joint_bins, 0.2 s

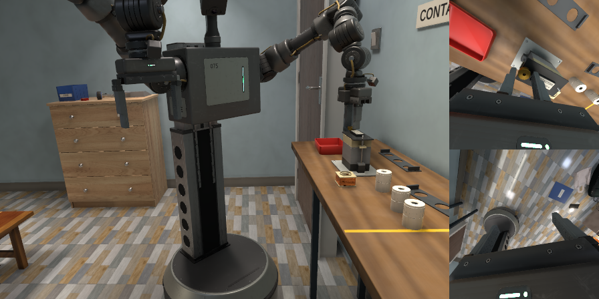R joints -23 136 20 106 -66 37 131, 447 -473 1064, 0 0 -100, 0 -100 0, 110. L joints 122 18 -126 100 -60 26 52, 541 180 956, 0 0 -100, 90 -44 0, 32. Torso joints 660. Base. Camera 1037 -747 1160, -76 60 -27, 63 78 -5

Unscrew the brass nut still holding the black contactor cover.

128 128 128 128 128 128 128 255 128 128 128 128 128 129 44 75 128 128 128 128
